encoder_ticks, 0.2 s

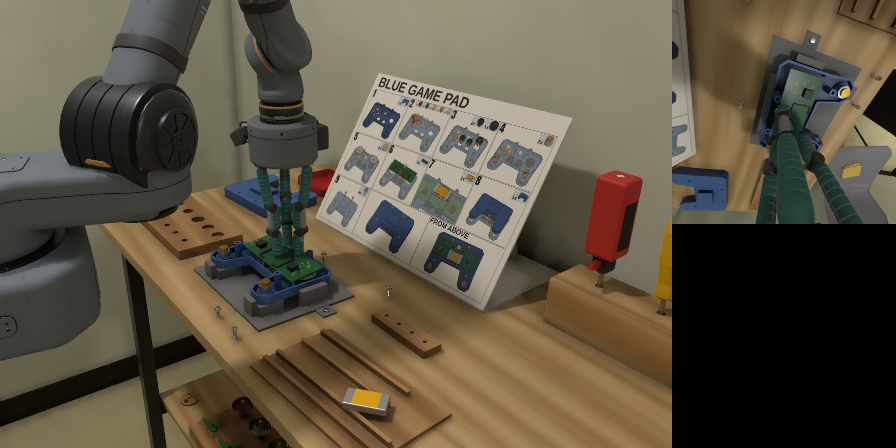R joints 12 -52 29 125 -10 30 55, 448 161 60, 1 -1 -100, -35 -94 1, 22. Torso joints 696. Base. Camera 135 -668 486, 39 82 -41, 90 -43 0
2183,1454,2374,3471,1937,2394,2671,22,696,0,0,2048

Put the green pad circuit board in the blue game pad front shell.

2180,1458,2354,3469,1928,2423,2663,22,696,0,0,2048
